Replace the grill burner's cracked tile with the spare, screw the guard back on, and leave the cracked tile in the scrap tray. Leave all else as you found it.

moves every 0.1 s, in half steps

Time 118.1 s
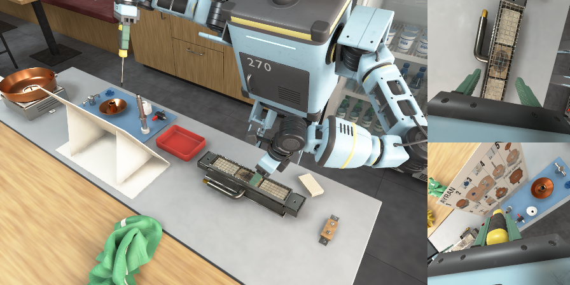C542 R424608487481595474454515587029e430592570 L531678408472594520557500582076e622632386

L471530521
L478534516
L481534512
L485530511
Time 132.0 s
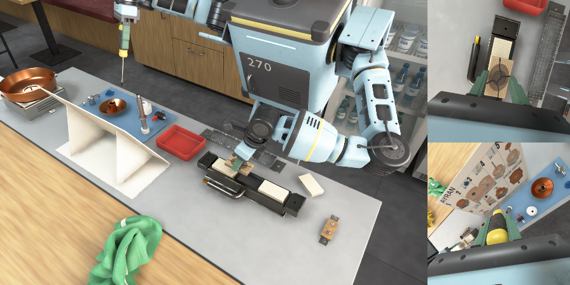C542 R424608487481595474454515587029e430592570 L515677421474595518557500582045e601636387

L420498569501498504500
L420498571503498507500
L420500569
L420500571503498505500
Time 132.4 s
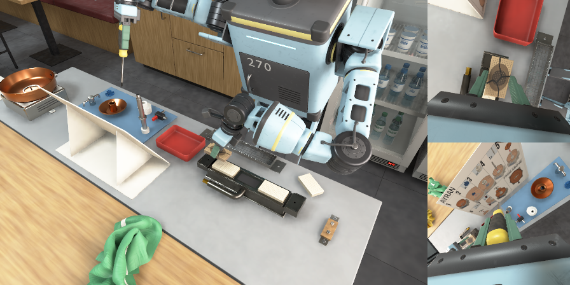C542 R424608487481595474454515587029e430592570 L498677436471594519556500583045e581640393

L422498570503498505500
L422500570503498505500
L420502571501498504500
L425510568
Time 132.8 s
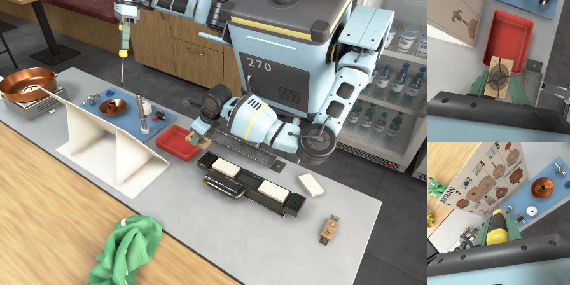C542 R424608487481595474454515587029e430592570 L480678451468593521554500584045e564641403

L430518563502500502500
L445522550502500502500
L463520531
L483512515
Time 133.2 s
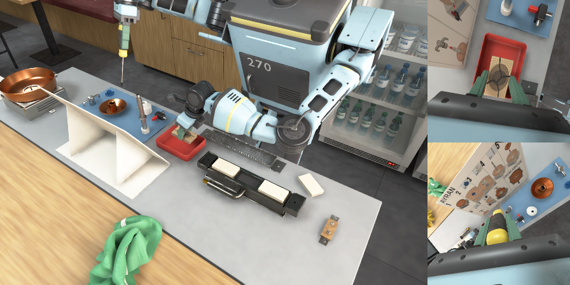C542 R424608487481595474454515587029e430592570 L468682462467592521554500584045e553641414

hold
hold
L502524500497502495500
L504548501494504491500
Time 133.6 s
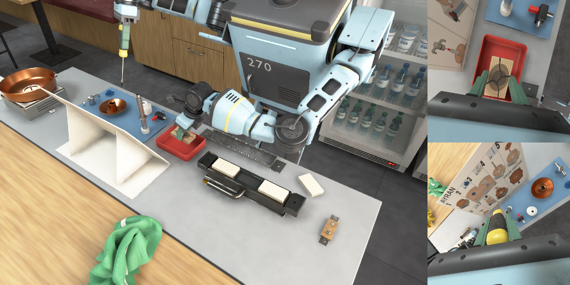C542 R424608487481595474454515587029e430592570 L468684463469593521555500584045e552641415

L506554499494504491500
L507548497493504493500
L504536499
L502524500
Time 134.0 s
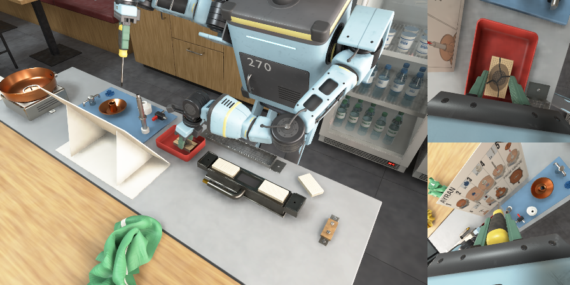C542 R424608487481595474454515587029e430592570 L469695463474595518557500582045e551644418

L500512500
L500504500
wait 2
L500502500
L500504500
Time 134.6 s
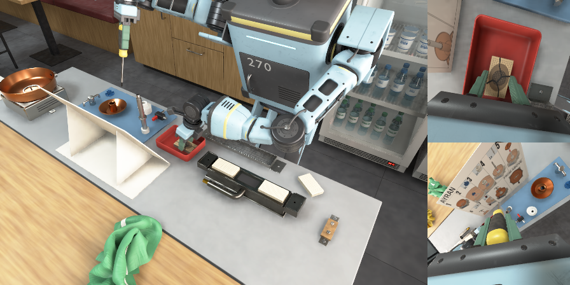C542 R424608487481595474454515587029e430592570 L469696463474595518557500582045e551644418

L500504500
hold
hold
L500500500
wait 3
L500500500500500500513
hold
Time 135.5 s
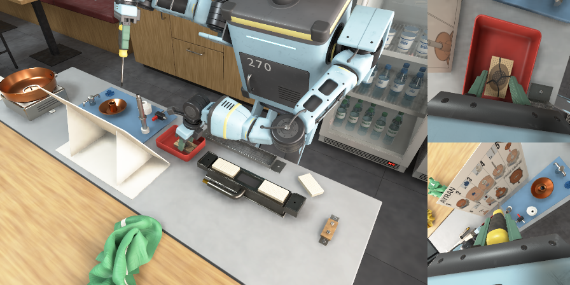C542 R424608487481595474454515587029e430592570 L469696463474595518557500582055e551644418

hold
hold
L500490500
L502466498
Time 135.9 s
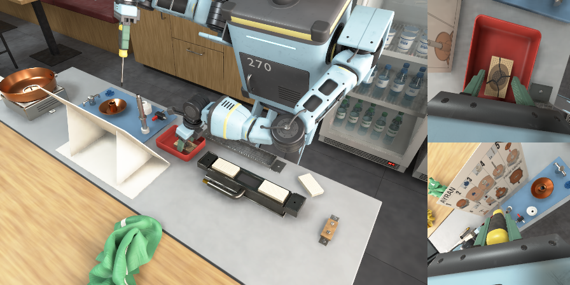C542 R424608487481595474454515587029e430592570 L469696463474595518557500582058e551644418

L514442493
L534428483500502500500
L559434471500508498500
L584462460500512498500
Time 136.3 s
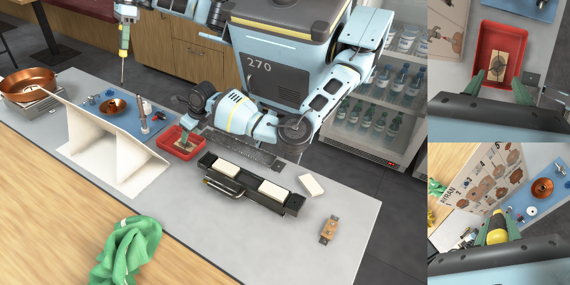C542 R424608487481595474454515587029e430592570 L476682460475595518559500581058e555639410

L600490453498516498500
L602502452500518498500
L604502450500520498503
L604502452500518498500
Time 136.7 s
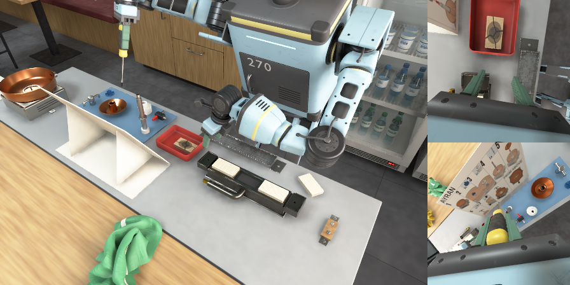C542 R424608487481595474454515587029e430592570 L497680449478595521569500573061e573640397

L604502450500518498500
L604502450500518498500
L604502450500518498500
L604504452500518500500
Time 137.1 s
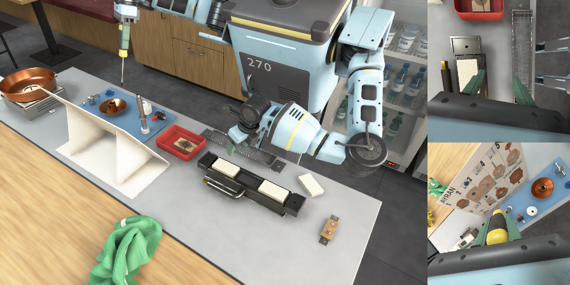C542 R424608487481595474454515587029e430592570 L519680439481595523577500563061e596638388

L604502452500518500503
L601502454500518498500
L602502452500518498500
L602502452502518500500
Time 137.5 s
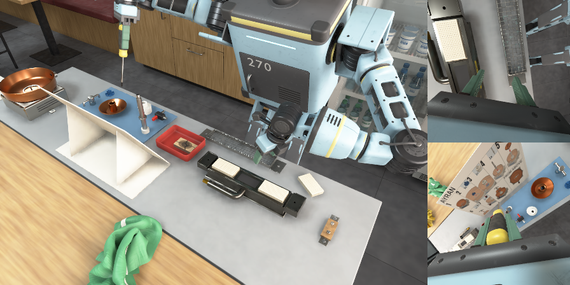C542 R424608487481595474454515587029e430592570 L542681428484595525585500552061e622632386

L602500452502518500504
L604500452500518498500
L602502452500518498500
L600510451502516500500
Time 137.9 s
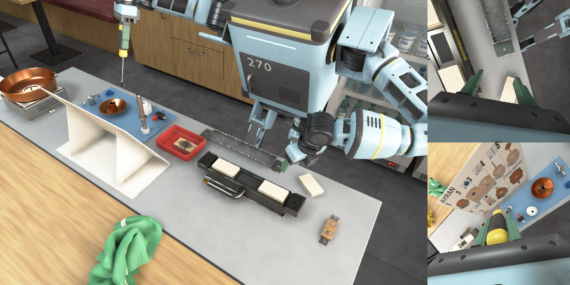C542 R424608487481595474454515587029e430592570 L564681418488595528591500540065e646623391

L588518457502512500500
L566524469
L541524482
L516514491500502500500
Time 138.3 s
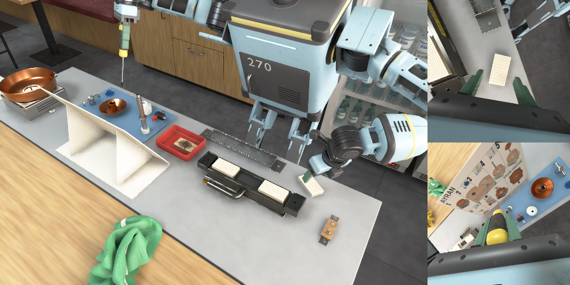C542 R424608487481595474454515587029e430592570 L578685411489595529593500536065e659617399

L503506496
hold
hold
L498516508
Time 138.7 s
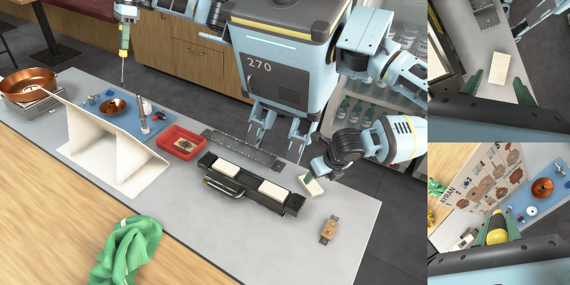C542 R424608487481595474454515587029e430592570 L579686410489595529594500535065e660617399

L495532515498498500500
L494540517
L495536515e489510494
L498530510e491508496
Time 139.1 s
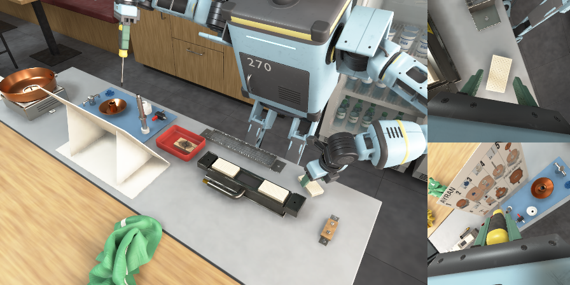C542 R424608487481595474454515587029e430592570 L578693414489595529593500536065e658620398

L496524507
L499516506
hold
hold
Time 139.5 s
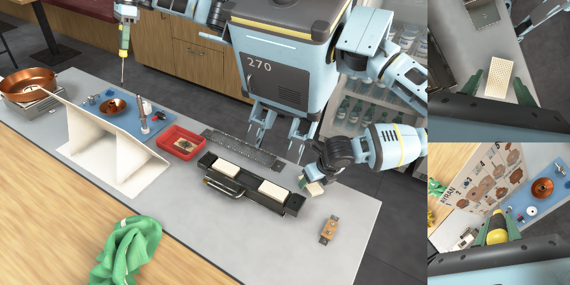C542 R424608487481595474454515587029e430592570 L577697415489595528593500536065e657621398

L500500500500500500495
hold
L500500500500500500495
hold
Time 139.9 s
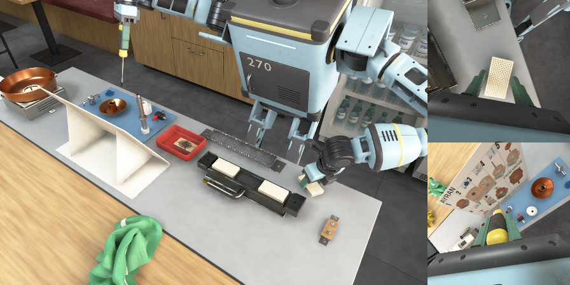C542 R424608487481595474454515587029e430592570 L577697415489595528593500536055e657621398

L500500500500500500495
hold
L500500500500500500495
hold
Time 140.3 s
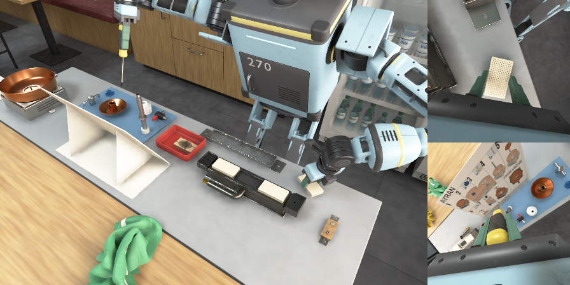C542 R424608487481595474454515587029e430592570 L577697415489595528593500536046e657621398

L500500500500500500495
hold
hold
hold
L498480500
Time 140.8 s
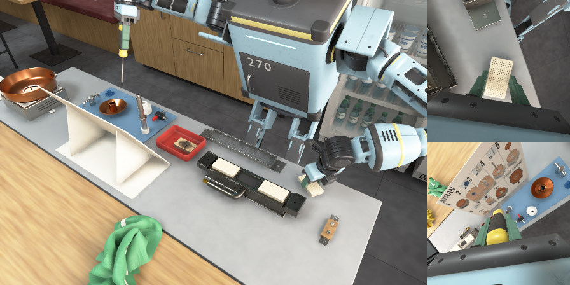C542 R424608487481595474454515587029e430592570 L577697415489595528593500536045e657621398

L494458499500500500505
L482436498
L465426499500498500500
L437434497500484498500
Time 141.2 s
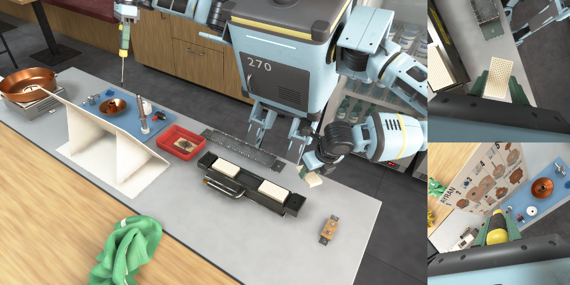C542 R424608487481595474454515587029e430592570 L572683414488595528593500538045e655619396

L415456497498470498500
L401476496498460500500e418528463
L395490497498456500500e413528466
L395498495500454500500e410530471
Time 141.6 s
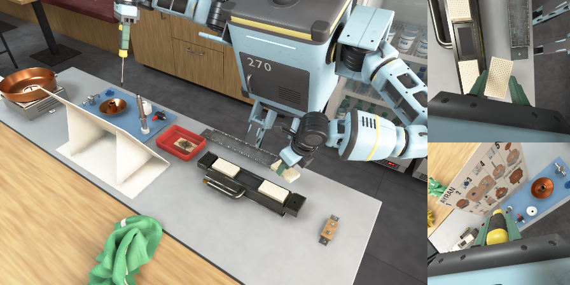C542 R424608487481595474454515587029e430592570 L550678414482596523577500563045e638624388

L395500495500454502500e410530479
L399506495500460502500e413530486
L403508496500466502500e416526493
L427516497502480502500e435522499
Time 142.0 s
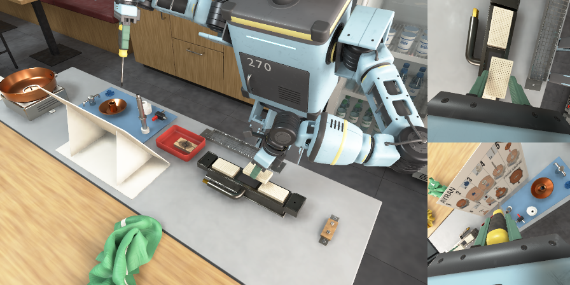C542 R424608487481595474454515587029e430592570 L529680413475595517557500582045e619631385

L451518498
L478512499
hold
hold
hold
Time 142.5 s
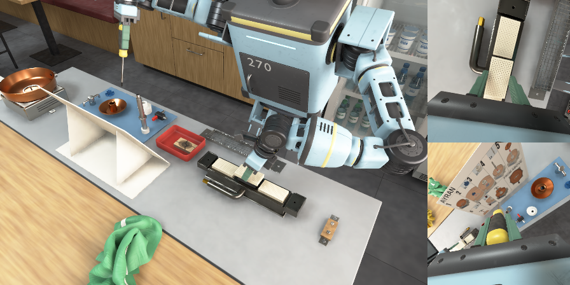C542 R424608487481595474454515587029e430592570 L525682413474595517556500583045e613633385

L500504500502500492500
L502510500501500486500
L502512500501502486500
L502512500502502490500
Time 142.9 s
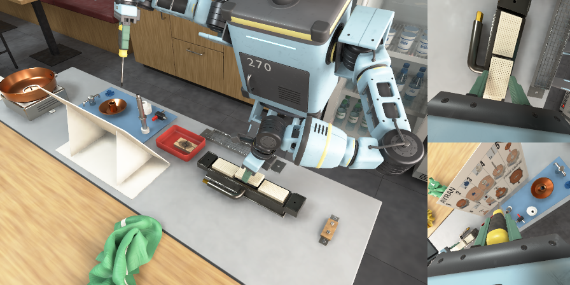C542 R424608487481595474454515587029e430592570 L525683413482597518556495582045e610633385

L500510500501500494500
L500510500
L496508501
L494504499
